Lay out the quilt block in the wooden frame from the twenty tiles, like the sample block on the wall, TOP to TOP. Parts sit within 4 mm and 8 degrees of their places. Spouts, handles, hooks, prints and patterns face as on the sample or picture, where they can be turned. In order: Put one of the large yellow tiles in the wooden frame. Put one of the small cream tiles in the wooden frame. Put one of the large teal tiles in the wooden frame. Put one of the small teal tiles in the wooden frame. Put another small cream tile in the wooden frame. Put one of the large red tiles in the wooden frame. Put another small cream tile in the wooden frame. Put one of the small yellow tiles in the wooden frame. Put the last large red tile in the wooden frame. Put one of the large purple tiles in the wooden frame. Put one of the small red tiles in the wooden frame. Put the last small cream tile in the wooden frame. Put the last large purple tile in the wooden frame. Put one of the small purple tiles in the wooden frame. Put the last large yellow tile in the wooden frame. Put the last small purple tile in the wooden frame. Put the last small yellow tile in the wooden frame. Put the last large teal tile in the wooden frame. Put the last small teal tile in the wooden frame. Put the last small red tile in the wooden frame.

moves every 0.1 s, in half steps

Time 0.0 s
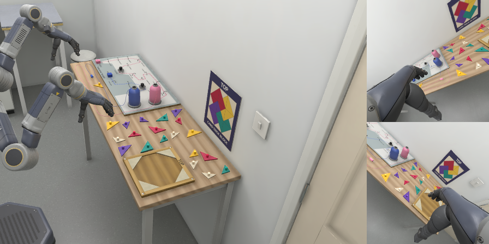C535 R429701536500600500581500559096t515488623i521606624m504606625r487607622l472604602e379703472 L379679620500600500419500441096t515512623i521394624m504394625r487393622l472396602e330677555

R496498500 L496498500
Rm500498500
Ri498500500m500481499r500489501l500498501
Ri496500500m500456485r500458494l502476507
Ri495500500m502446462r502437467l506446496
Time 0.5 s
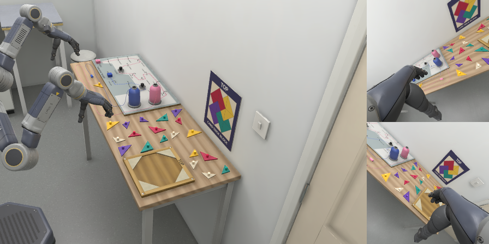C535 R429701535500600500581500559091t515488623i519605624m504582622r487588622l472596606e379703472 L379679620500600500419500441096t515512623i521394624m504394625r487393622l472396602e330677555

Rm502461457r503451448l507440468
Ri498500500m502484471l505464455 L496500502
Rl501491466
Rm500499494l500501485
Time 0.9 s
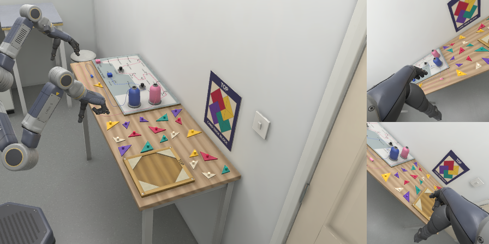C535 R429701535500600500581500559072t515488623i515605624m506543579r490539571l479538565e379703472 L379679620500600500419500441096t515512623i521394624m504394625r487393622l472396602e330677555

Rm500500495r500501495
Rl500500497 Lm500502500
Li498500500m500519499r500511501l500502501
Li496500500m500544485r500542494l502524507
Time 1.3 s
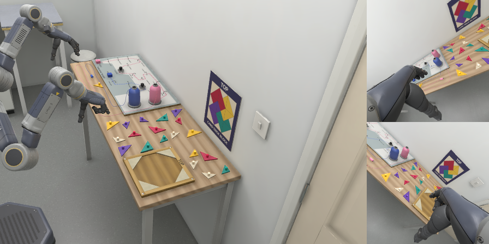C535 R429701535500600500581500559072t515488623i515606624m506544574r490540566l478539560e379703472 L379679620500600500419500441096t515512623i521394624m504400625r488396622l472396603e330677555

Li495500500m501554462r502563467l506554496
Lm502539457r503549448l507560468
Li498500500m502516471l504536455
Lm501503489l501509466
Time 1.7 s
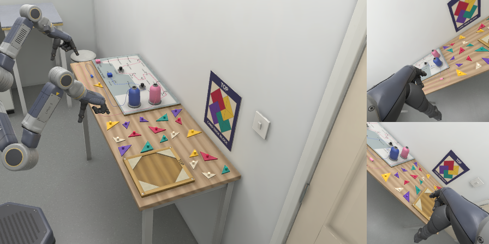C535 R429701535500600500581500559072t515488623i515606624m506544574r490540566l478539559e379703472 L379679620500600500419500441071t515512623i516396624m506456581r490461574l479462576e330677555

Lm500501494l500499488
Lm500500495r500499495l501500495
Ll501500496e507516516
Ll500499497e514540537
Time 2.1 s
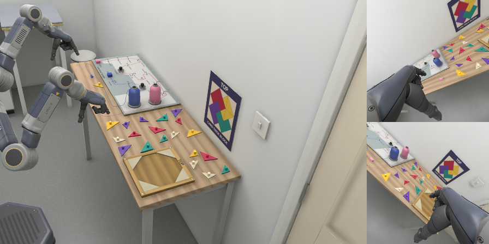C535 R429701535500600500581500559072t515488623i515606624m506544574r490540566l478539559e379703472 L379679620500600500419500441072t515512623i515394624m506456575r490460567l479462561e330678557

R498498502 Le517550553
Le516550561
Le514546563
Le512540563
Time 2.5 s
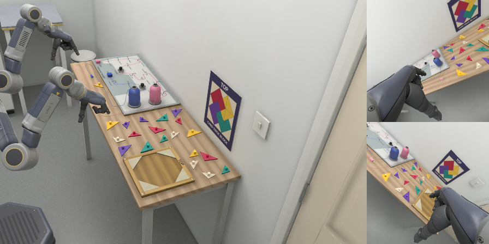C535 R429701536500600500581500559072t515488623i515606624m506544574r490540566l478539559e379703472 L379679620500600500419500441072t515512623i515394624m506456574r490460566l479461560e333689569

Le508532557
hold
hold
hold
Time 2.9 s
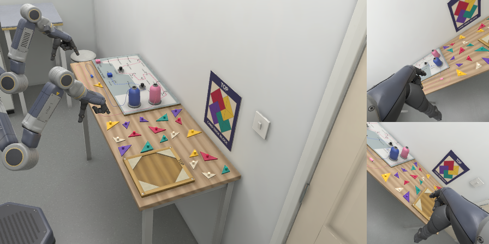C535 R429701536500600500581500559072t515488623i515606624m506544574r490540566l478539559e379703472 L379679620500600500419500441072t515512623i515394624m506456574r490460566l479461560e334693576

B502497499
B508492497
B515484495
B521477493
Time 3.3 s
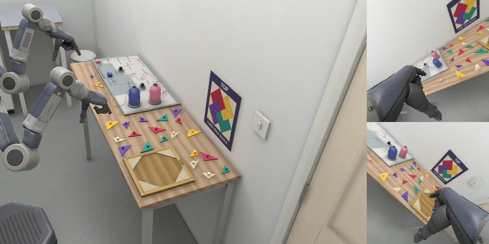C535 R432700534500600500581500558072t515488623i515606624m506543574r490540566l478539559e383703470 L383679619500600500419500442072t515512623i515394624m506456574r490460566l479461560e339693575

L508502499 B526471491
B532465490
B536460488
B540456487
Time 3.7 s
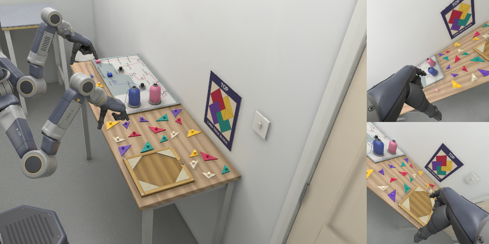C535 R452701525500600500583500556072t515488623i515606624m506544574r490540566l478539559e400703463 L406679612500600500417500444072t515512623i515394624m506456574r490460566l479461560e360693569

B542453485
B544451485
B545450484
B546449484
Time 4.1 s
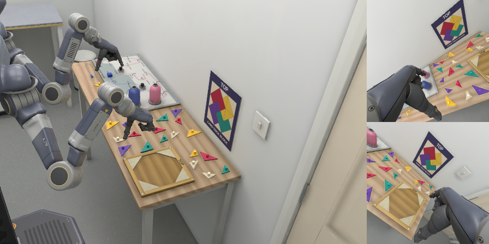C535 R479701511500600500586500552072t515488623i515606624m506543574r490540566l478539559e424703452 L437679599500600500414500448072t515512623i515394624m506456574r490460566l479461560e389693559

B545450485
B543452486
B541455486
B537459487
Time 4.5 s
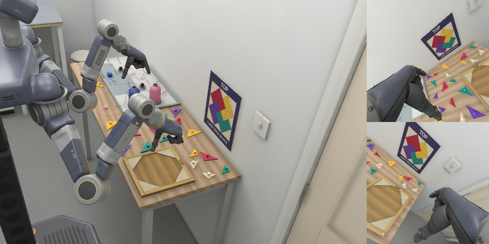C535 R506701496500600500588500548072t515488623i515606624m506544574r490540566l478539559e448703439 L468679586500600500412500452072t515512623i515394624m506456574r490460566l479461560e417693548

B533464489
B528469491
B523475492
B517481494
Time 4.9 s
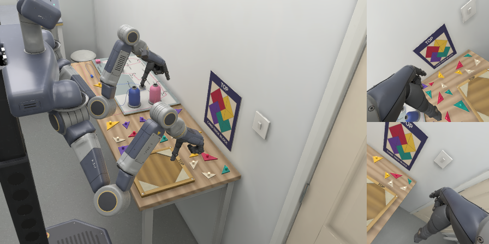C535 R523701485499600500589500545072t515488623i515606624m506544574r490540566l478539559e463703430 L487679577499600500411500455072t515512623i515394624m506456574r490460566l479461560e436693540

B510488496
B504495499
hold
hold
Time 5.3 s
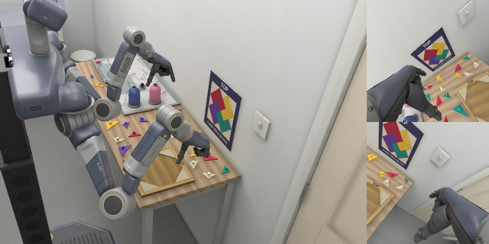C535 R526701483500600500589500545072t515488623i515606624m506544574r490540566l478539559e466703428 L491679574500600500411500455072t515512623i515394624m506456574r490460566l479461560e440693538

hold
hold
hold
hold
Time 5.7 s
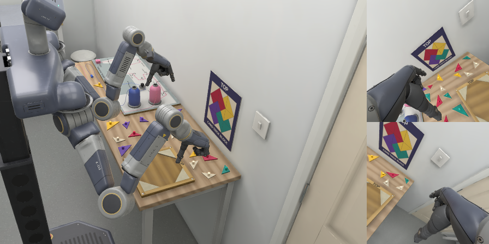C535 R526701483500600500589500545072t515488623i515606624m506544574r490540566l478539559e466703428 L491679575500600500411500455072t515512623i515394624m506456574r490460566l479461560e439693538

hold
hold
hold
L497504518e500496496
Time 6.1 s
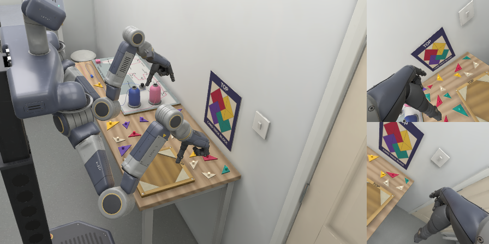C535 R526701483500600500589500545072t515488623i515606624m506544574r490540566l478539559e466703428 L491679575500600500411500455072t515512623i515394624m506456574r490460566l479461560e440693538

L497508538e502490494
L494514560e504484494
L493518578e508476497
L490522594e514468501
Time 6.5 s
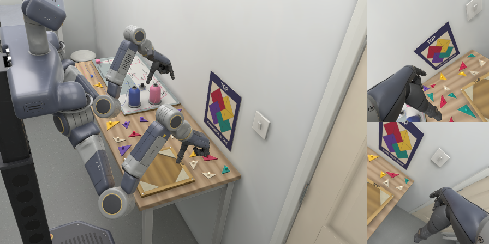C535 R526701483500600500589500545072t515488623i515606624m506544574r490540566l478539559e466703428 L491682587500600500410499455072t515512623i515394624m506456574r490460566l479461560e441690537

L485524603e523470520
L479526607e527482542
L475528607e526496558
L469528604e524502564
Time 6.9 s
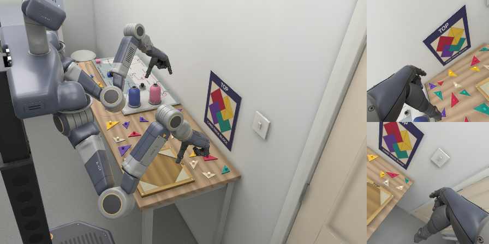C535 R526701483500600500589500545072t515488623i515606624m506543574r490540566l478539559e466703428 L487688609500600500410499455072t515512623i515394624m506456574r490460566l478461560e446685545

L459528602e520504565
L448528595e516506565
L438528588e512506565
L430528582e508506567
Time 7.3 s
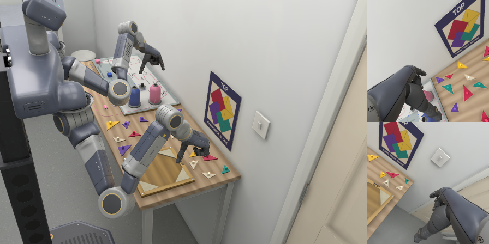C535 R526701483500600500589500545072t515488623i515606624m506544574r490540566l478539559e466703428 L477695630500600500410500455072t515512623i515394624m506456574r490460566l478461560e450686559

L423526577e503508568
L413526568e502506564
L408526560
L402524554e500494562
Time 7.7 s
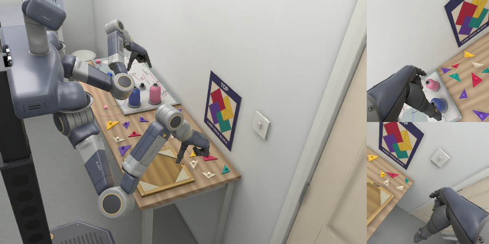C535 R526701483500600500589500545072t515488623i515606624m506544574r490540566l478539559e466703428 L459700645500600500410500455072t515512623i515394624m506456574r490460566l478461560e450687574

L399524547e504468556
L397522541e508446555
L395520537e504440562
L394520533e495436572
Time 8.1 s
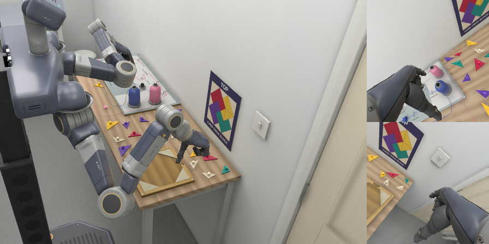C535 R526701483500600500589500545072t515488623i515606624m506544574r490540566l478539559e466703428 L437706655500600500411500455072t515512623i515394624m506456574r490460566l479461560e451678587

L394520529e489434573
L392520527e476432583
L390518525e466434588
L390518523e450436591
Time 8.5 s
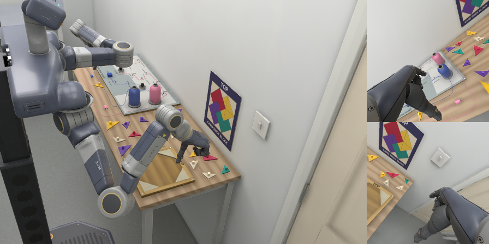C535 R526701483500600500589500545072t515488623i515606624m506544574r490540566l478539559e466703428 L414710660501600500411500455072t515512623i515394624m506456574r490460566l479461560e446663606

L390518521e440436588
L391516519e428442585
L393516517e419444579
L403516516e422460565
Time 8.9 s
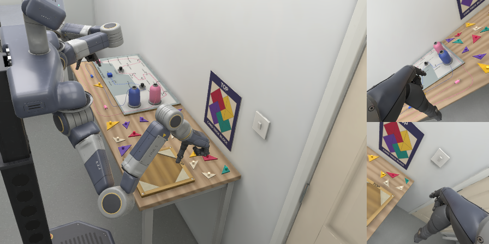C535 R526701483500600500589500545072t515488623i515606624m506544574r490540566l478539559e466703428 L391714665500600500410500455072t515512623i515394624m506456574r490460566l478461560e430650625

L417512513e426470551
L437510508e441480536
L456506505e460492523
L476502502
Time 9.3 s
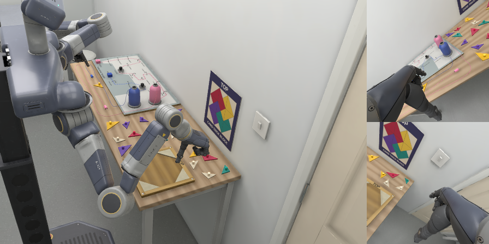C535 R526701483500600500589500545072t515488623i515606624m506544574r490540566l478539559e466703428 L376717667500600500410500455072t515512623i515394624m506456574r490460566l478461560e417645634

hold
hold
hold
hold
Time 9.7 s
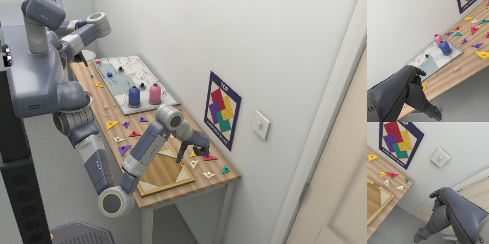C535 R526701483500600500589500545072t515488623i515606624m506544574r490540566l478539559e466703428 L376717667500600500411500455072t515512623i515394624m506456574r490460566l478461560e417645634

hold
hold
L498498498
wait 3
R501504514t500508502i500492502
R504510532500498500500t500512502i500489502
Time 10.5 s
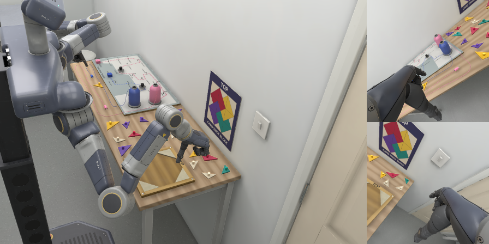C535 R526701484500600500589500545069t515490624i515603625m506543574r490540566l478539559e467703429 L376717667500600500411500455072t515512623i515394624m506456574r490460566l478461560e417645634

R508516555500496500500t500511501i500487501
R511520571500494500500t500510500i500489500 L498500500
R512524585500494500500t500509499i500490499
R512528593500494500500t500510500i500489500
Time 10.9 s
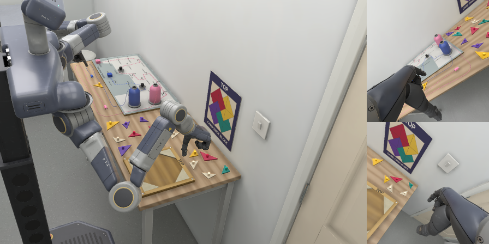C535 R529706499499600500588501548046t515505625i515587625m506543574r490540566l478539559e473704436 L376717667500600500411500455072t515512623i515394624m506456574r490460566l478461560e417645634

R509528599500492498500t500511500i500488500e539496547
R505528599500492498500t500511500i500488500e537496549
R500528598502494498500t500509500i500495500e533498552
R496530598502494498500t500509500i500495500
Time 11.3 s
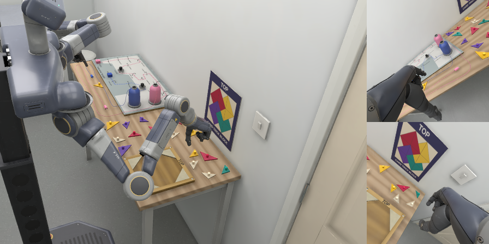C535 R530712521499600500585501553026t515518625i515573625m506543574r490540566l478539559e482703447 L375717667500600500411500455072t515512623i515394624m506456574r490460566l478461560e417645634

R490530598500492500500t500500499i500496499
R482532597500492500500t500502499i500491499m500500497r500500497l501501498
R474532594502492498500i500499500m500500501r500501500l501500500
R466530592502492498500t500506500i500497500m500500499r500500499l500500499e514502557
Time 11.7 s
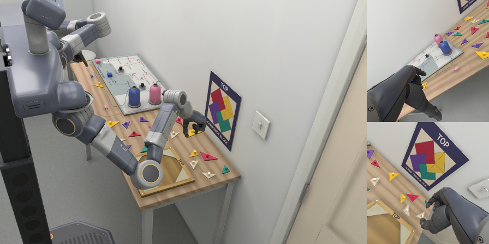C535 R527719543500600500582500558019t515521624i516567625m506543573r490540565l479539558e486704460 L375717667500600500411500455072t515512623i515394624m506456574r490460566l479461560e417645634

R456530587500492500500t500502501i500502501m500500502r500500501l500500501e514498557
R450530585500494500500t500501500i500498500m500500501e508502559
R443528580502494500500i500502500r500500501e502506558
R437528576502492500500e498506556
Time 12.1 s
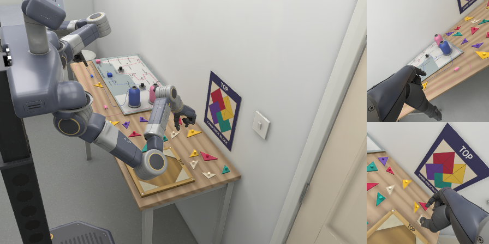C535 R516726562499600500579501562017t515524624i516568625m506543574r490540566l479539559e488704473 L375717667500600500411500455072t515512623i515394624m506456574r490460566l478461560e417645634

R431528572500492500500i499502500e496508556
R425526567500494498500e494506558
R422524563502494498500e490506555
R420524559502494500500e486506555
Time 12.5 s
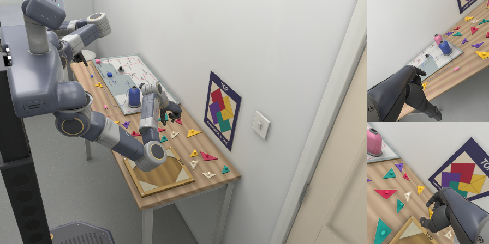C535 R501732578500600500575500566018t515524624i515570625m506543574r490540566l479539559e487705485 L375717667500600500411500455072t515512623i515394624m506456574r490460566l478461560e417645634

R416524557500494500500e484506557
R414524554500494500500e482504559
R412522550502494500500e478504559
R411522548502494500500e476504559
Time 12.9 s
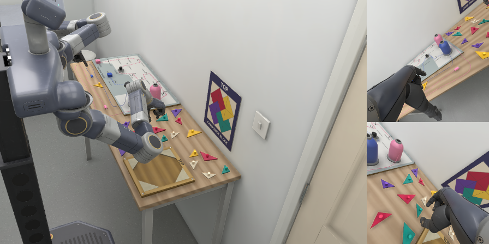C535 R482738590500600500572500569018t515524624i515570625m506543574r490540566l479539559e483706498 L375717667500600500411500455072t515512623i515394624m506456574r490460566l478461560e417645634

R409520546e472502560
R409520546500496500500e468500560
R409520544500494500500e466498560
R409522542500494500500e462496558
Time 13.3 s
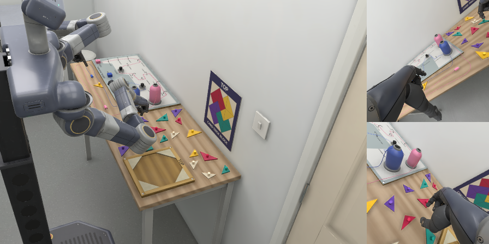C535 R462743601500600500570500572018t515524624i515570625m506543574r490540566l479539559e476707511 L375717667500600500411500455072t515512623i515394624m506456574r490460566l478461560e417645634

R407524540502494500500e458496557
R407524540
R409528538500496500500
R411532536500494500500
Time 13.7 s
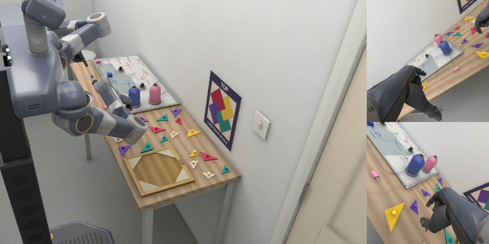C535 R442749610500600499567500574018t515524624i515570625m506543574r490540566l479539559e466706524 L375717667500600500411500455072t515512623i515394624m506456574r490460566l478461560e417645634

R422538531502494500500
R438538524502496500500
R461536515
R480530507500498502500
